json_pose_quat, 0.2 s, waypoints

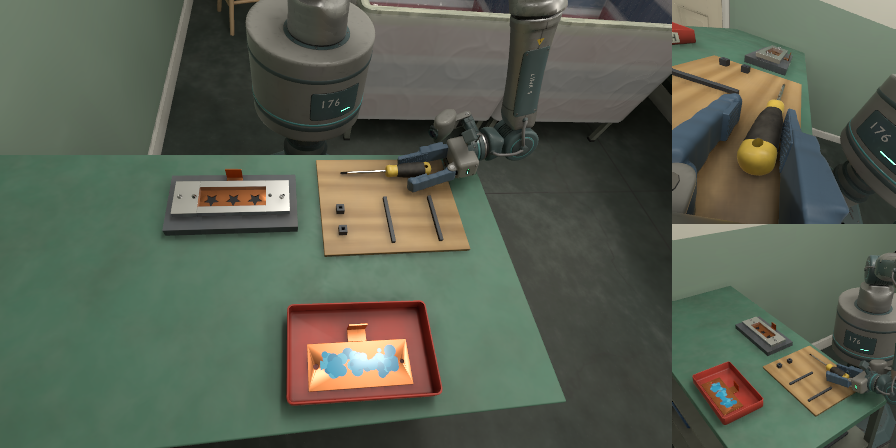R 461 10 28, -31 -91 -26, -95 32 0, 52. Base. Camera 818 -426 604, -41 33 -85, 47 88 11
{"arm": {"position": [0.461, 0.010, 0.028], "rotation": [0.495, 0.461, -0.646, 0.354], "gripper": 0.052}, "base": [0.000, 0.000, 0.000]}

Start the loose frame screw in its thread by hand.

{"arm": {"position": [0.461, 0.009, 0.028]}}
